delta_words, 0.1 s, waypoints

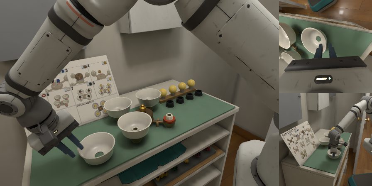R -219 344 359, 26 94 23, -69 35 -63, 20. Base. Camera 429, -3 43 90, 100 7 0

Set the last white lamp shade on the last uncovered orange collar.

R right 10 down 35 away 10 B500500499
